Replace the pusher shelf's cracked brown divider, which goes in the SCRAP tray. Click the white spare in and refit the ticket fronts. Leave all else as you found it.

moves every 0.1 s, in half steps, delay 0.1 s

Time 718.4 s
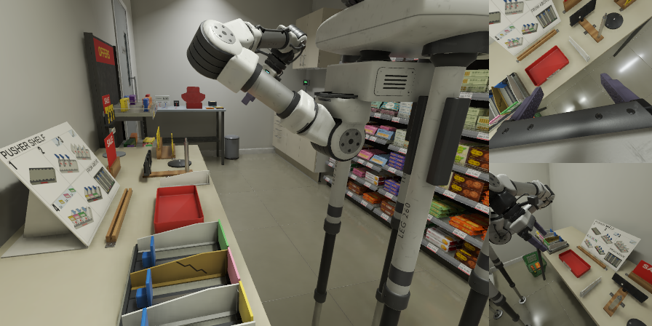C517 R502519480443581514520498598110e483487400

hold
B499498500
B498493500
B496486500
B493480500
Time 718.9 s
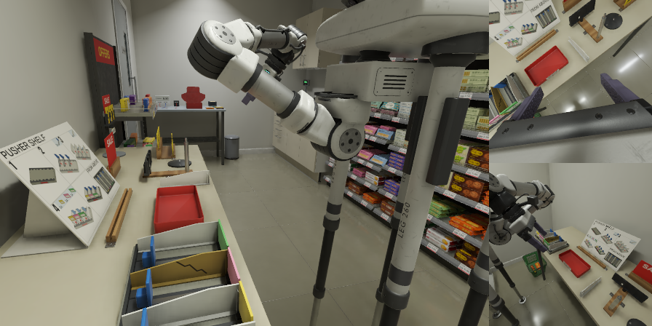C517 R502519481443581514520498598110e483487401

B491474500
B489468499
B488463499
B487460499
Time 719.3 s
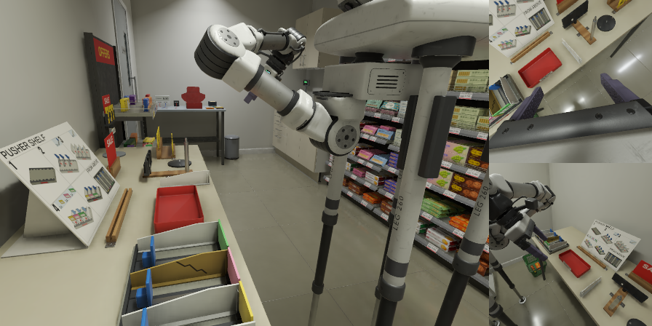C517 R504519494443581514520498598110e485487412

B487459500
B487459500
B487459500
B487460499
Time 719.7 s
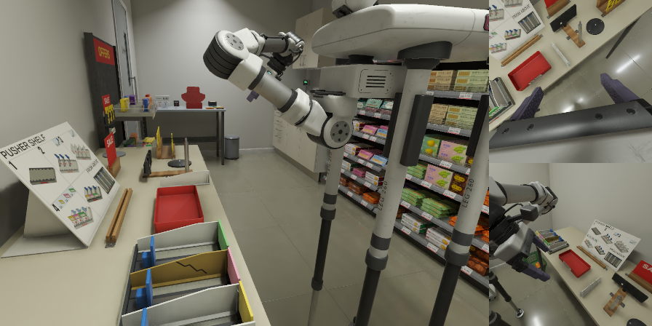C517 R507519512443581514520498598110e487487430

B488463499
B489467500
B491472500
B493478500
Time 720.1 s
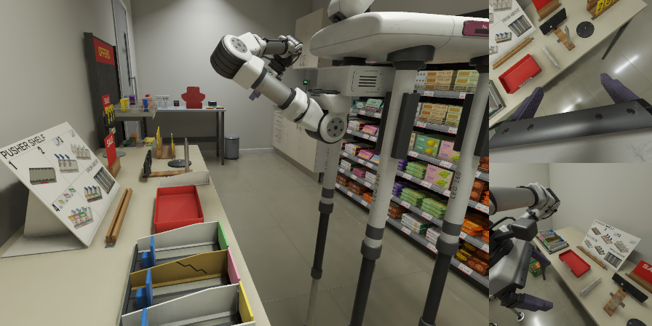C517 R509519528443581514520498598110e489487447

B495485500
B497492500
hold
hold
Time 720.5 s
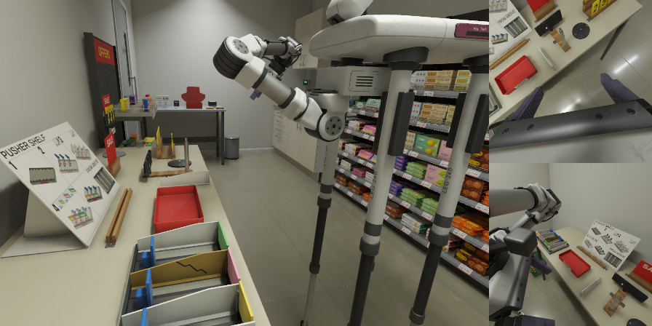C517 R510519534443581514520498598110e490487454

hold
hold
hold
R488500481500500500460
R475502459500498500460e499522449
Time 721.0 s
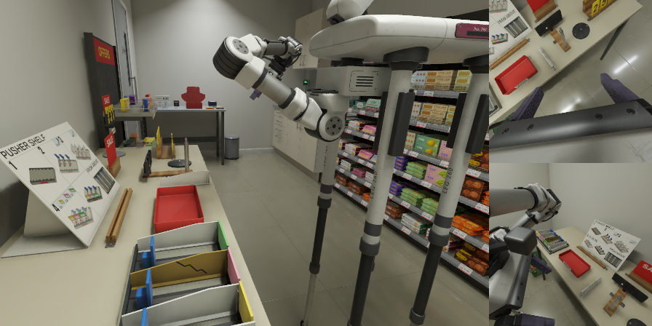C517 R510519534443581514520498598110e490487454

R460504429499486498460e521512409
R451508404499470498460e540504388
R450510387500460496460e560500376
R450514378500456496467e577498374
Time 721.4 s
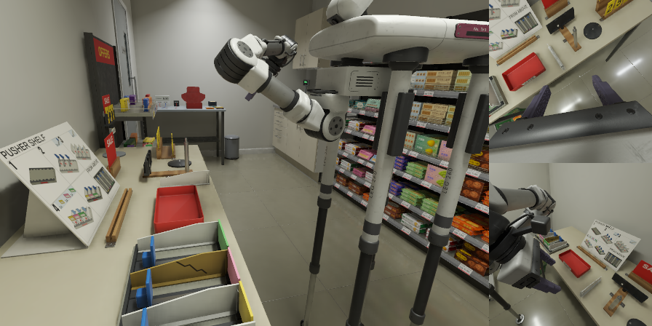C517 R502520520442581508510498599073e494490437

R453518371499454494500e588504382
R459520370499452494500e594508392
R466524370500450496500e597512404
R472526369500448496500e596516416
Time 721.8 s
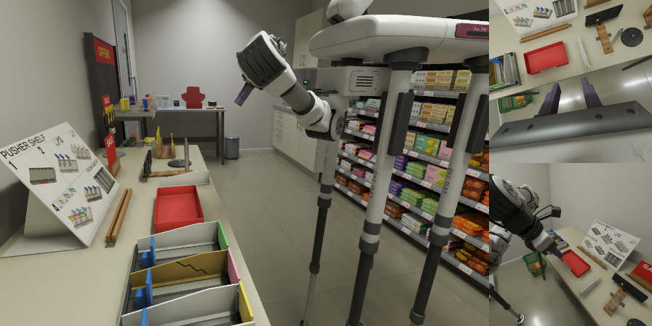C517 R492524494446584489477498597040e511491412

R478528368500448496500e609508427
R484532369500448496500e604512436
R489534371503448496500e602514449
R493538371503448496500e607508459
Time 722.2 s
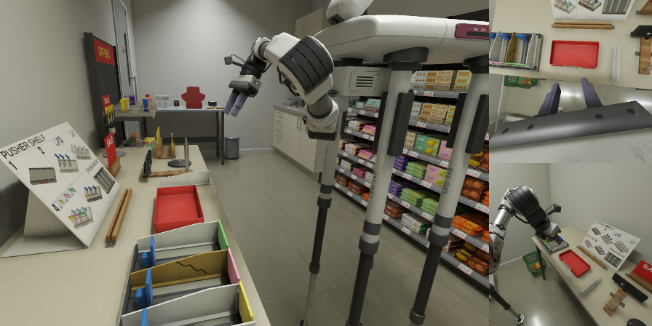C517 R487530466457586472443499582040e533494396

R500540370503448496500e600512468
R507542371503448496500e585524473
R510546374503448496500e575530476
R514550377503448496500e583504492
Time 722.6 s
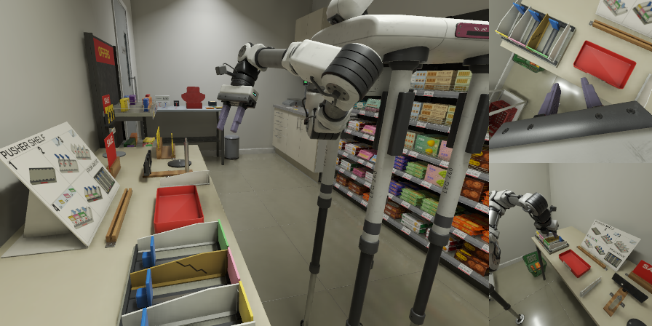C517 R487540436475588460414499551040e558499387

R518550379504448498500e580496500
R520550380504448500500e566510498
R520554380504450500500e552528492
R521556382504452498500e542532490
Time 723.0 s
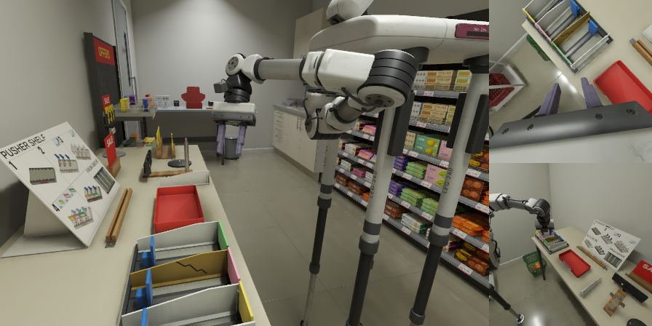C517 R490549413490589456402499521040e570500386

R522558384504454498500e534532492
R521558386503456501500e529534492
R518560385503464501500e525538492
R517560386503472501500e519540493
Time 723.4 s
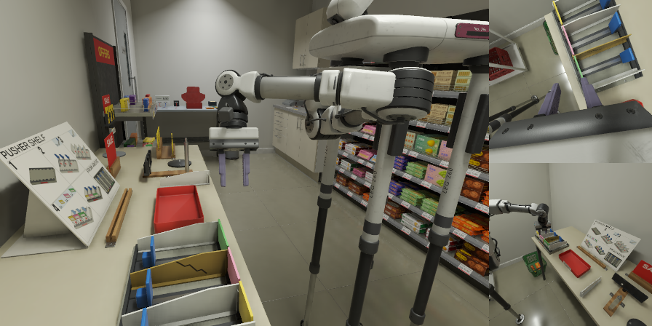C517 R495561389506591459401500487040e578507385

R510558392500484500500e517536494
R505552403e511532495
R501540426e504524496
R497528450e500520496
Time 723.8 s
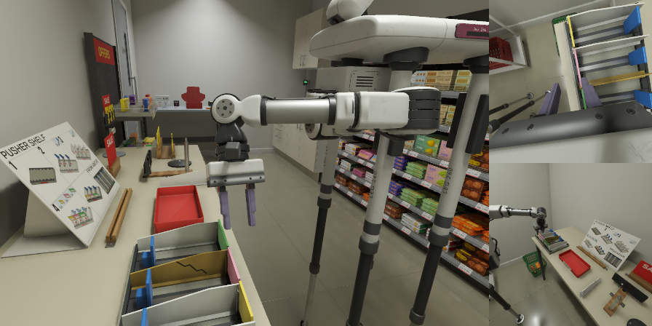C517 R498573366511591461404500473040e582515383

R494514474e496508497
hold
hold
R498500501
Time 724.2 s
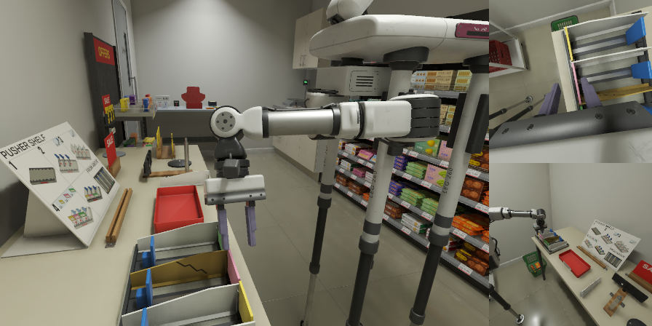C517 R498577359511591461404500474040e582517383

hold
hold
R494516492
R489534483500502500500
R491550482
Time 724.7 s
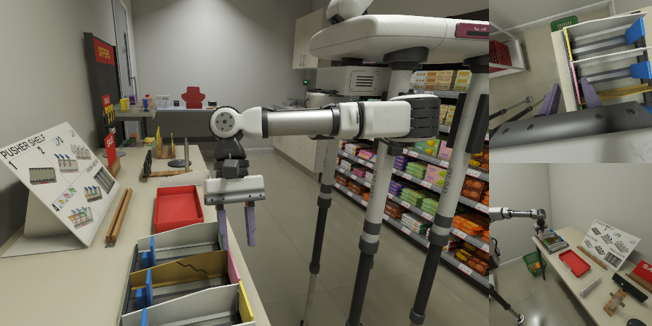C517 R497578359511591460403500474040e582518383

R495556489
R498550496
R499536498
R500518500
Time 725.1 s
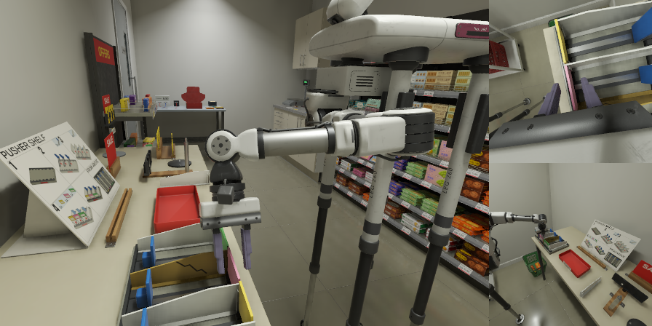C517 R496589356511591460403500475040e580524381

hold
hold
hold
R500500500500500500460
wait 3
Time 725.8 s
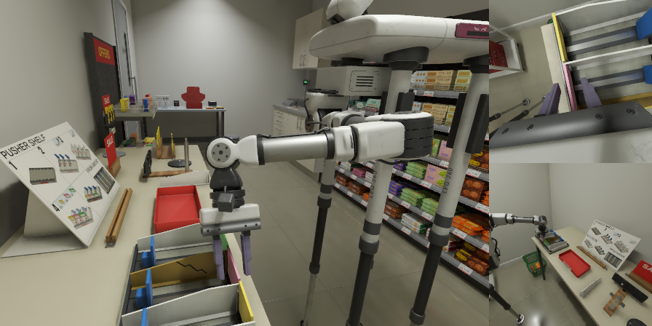C517 R496591356510591460403500475040e580525381

hold
hold
hold
hold
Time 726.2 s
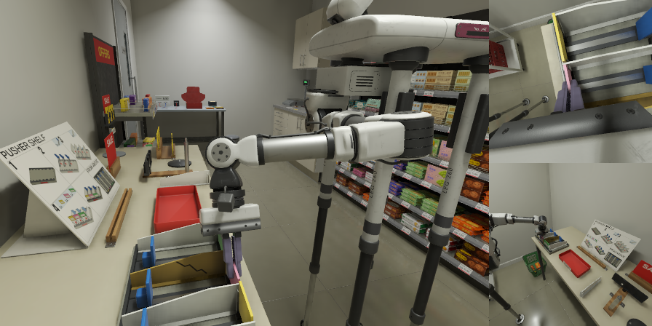C517 R496591356510591460403500475003e580525381

hold
hold
R500478500e504480503
R500454500
R498430501
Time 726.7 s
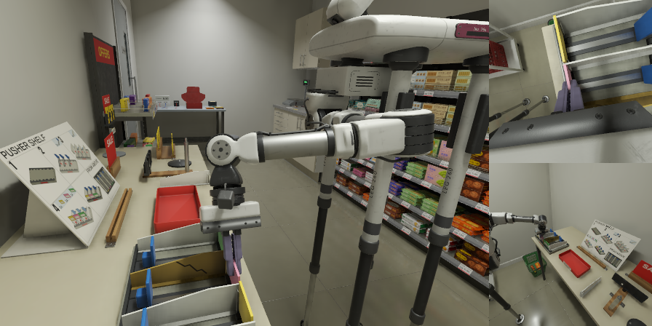C517 R496588356510591460403500475003e580524381

R494420505
R475428522
R452444542
R429462563500502500500e428476498
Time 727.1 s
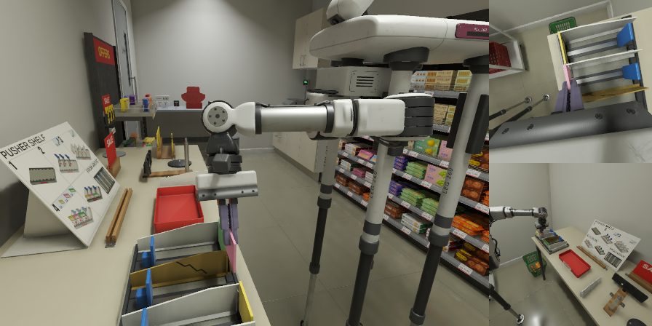C517 R492573359510591460403500475003e579517382

R413476577e411480500
R408488589e401488503
R407496591e396498507
R410504592e393502514
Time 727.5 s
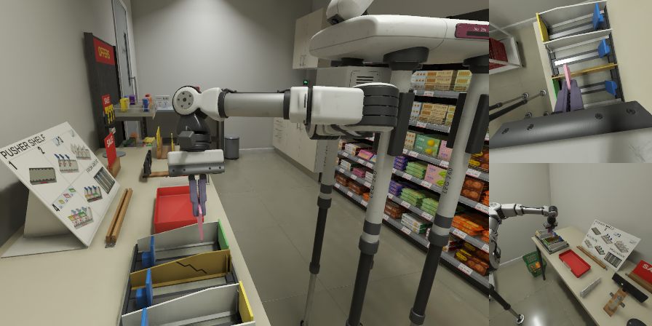C517 R475569376510591460403500475003e561513382

R411508594e394486524
R411514594e390478535
R411516594e395488540
R413522593e395510541
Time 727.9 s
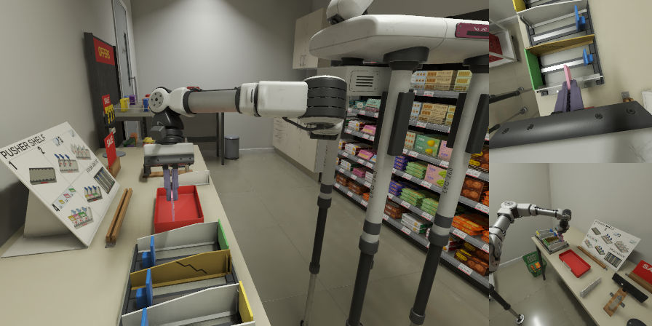C517 R456571396510591460403500475003e538510387

R412524591e396520548
R411526590e397526554
R411530590e401530561
R410532588e405528570
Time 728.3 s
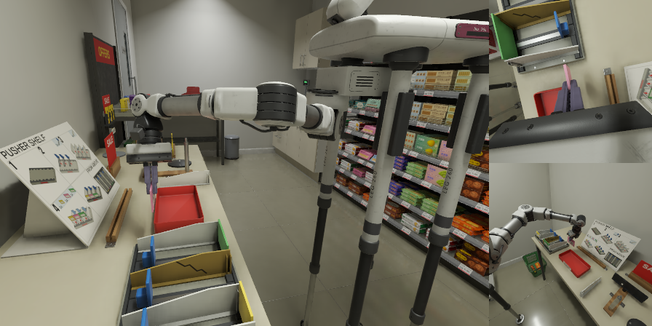C517 R438576415510591460403500475003e516514397

R409536586e408530580
R407536583501500502500e411530590
R408538580
R412536574
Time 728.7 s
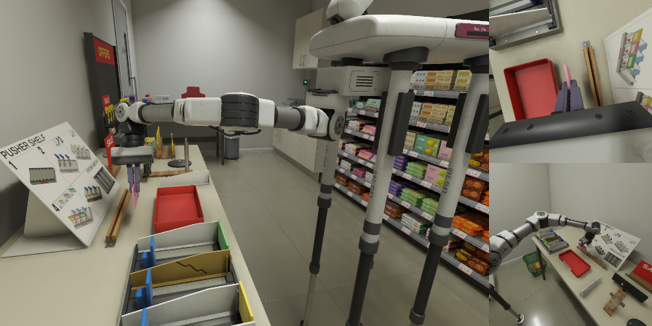C517 R416584435511591460403500475003e492522420

R421534566
R438528549
R455520531
R478510513
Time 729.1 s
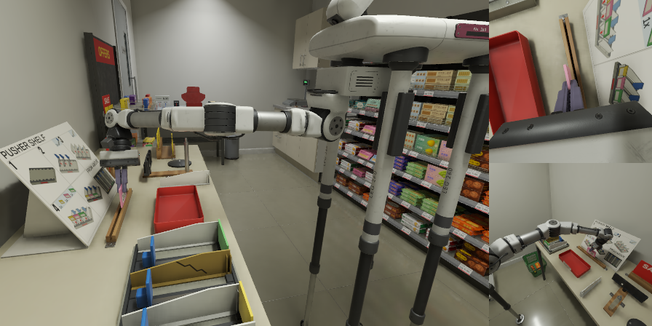C517 R404590446510591460403500475003e483528435

hold
hold
hold
hold
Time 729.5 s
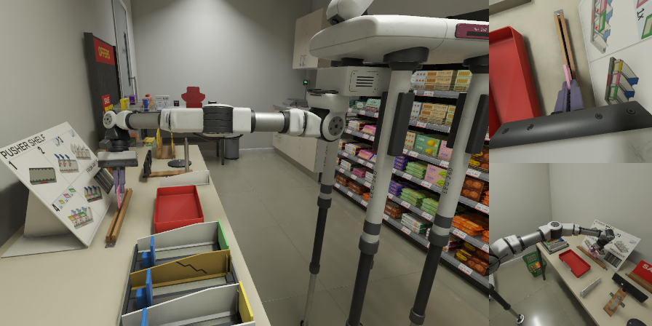C517 R402591447510591460403499475003e481529439

hold
R499500498
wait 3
R499506494
R501512488499500498500
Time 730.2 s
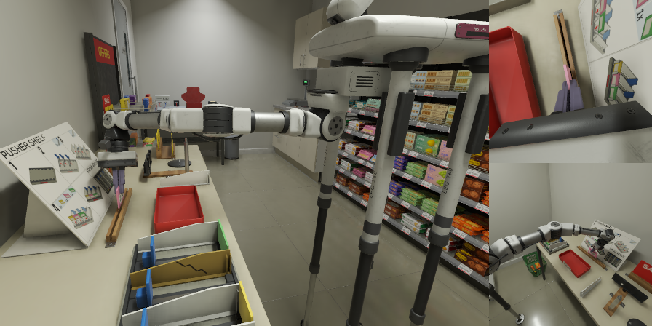C517 R402591447510591460403499475003e481529439

R502510490
hold
R500500500
hold
hold
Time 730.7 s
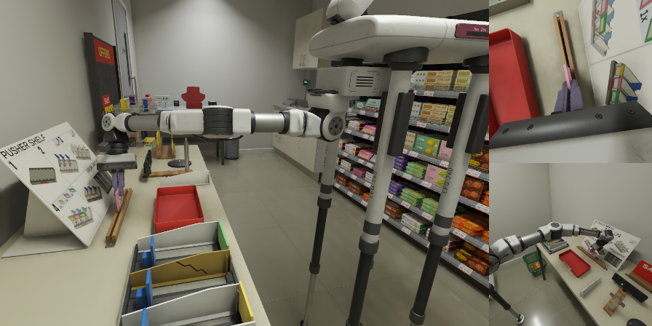C517 R402592445510591460403500475003e481530439

R500502500
R500506500
R500510500
R500512500
R500512500
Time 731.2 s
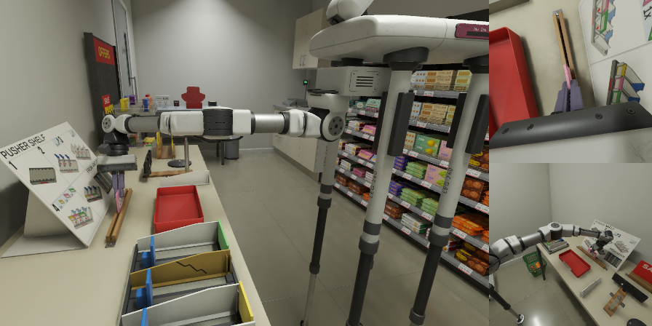C517 R402594445510591460403500475003e481531439

R500510500
R500510500
R500510500
R500510500
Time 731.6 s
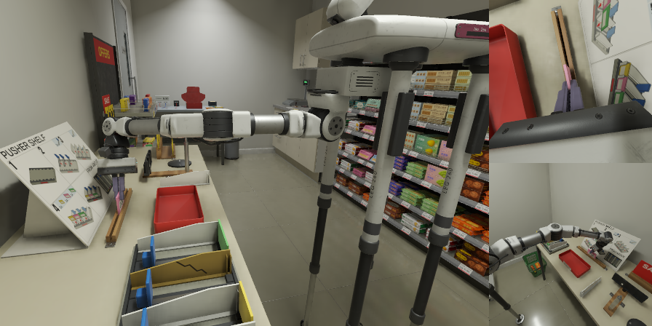C517 R402596445510591460403500475003e481532439

R500510500
R500512500e501500502
R500512500e499498503
R500514500
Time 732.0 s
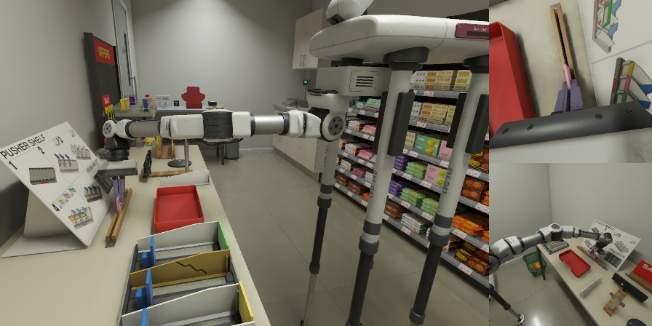C517 R402598445510591460403500475003e481532439

R500502500
hold
R499502498
hold
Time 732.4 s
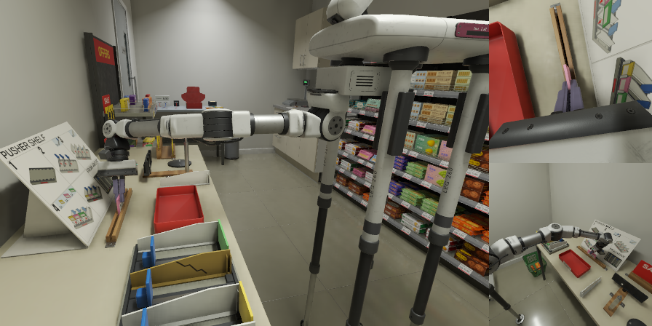C517 R402598445510591460403500475003e481532439

hold
hold
R500502500500500500515
hold
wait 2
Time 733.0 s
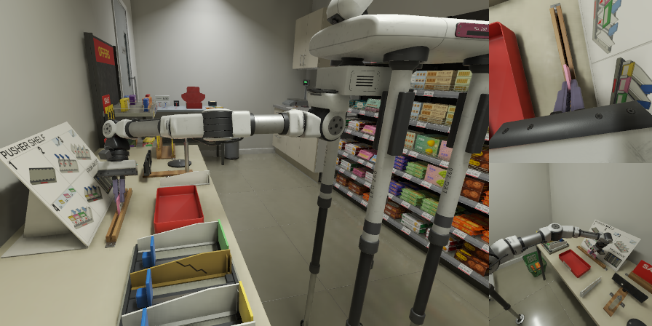C517 R402598445510591460403500475011e481532439

hold
hold
hold
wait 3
R500476500500500500522
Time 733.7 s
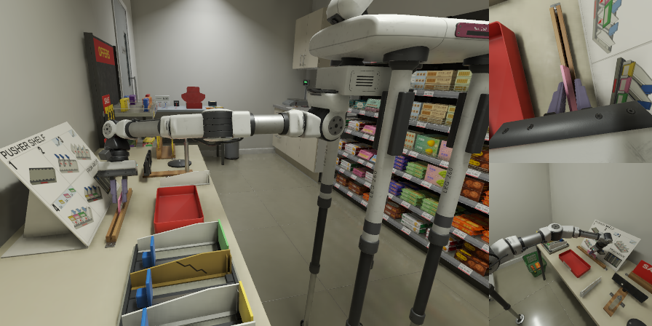C517 R402598445510591460403500475018e481532439

R504452498
R521436485
R543434469
R571442449e553456404
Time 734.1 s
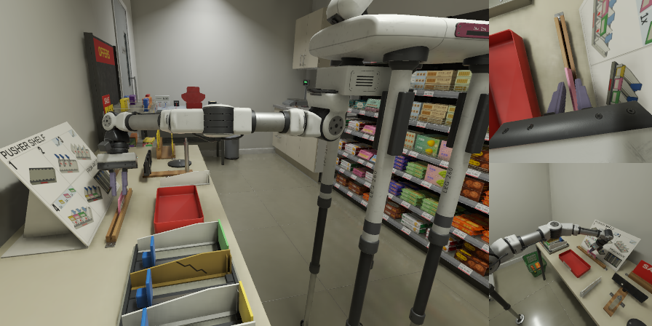C517 R403590444510591460403500476026e482528436

R593454435e570452391
R605470425
R610482425502498499500
R612494424
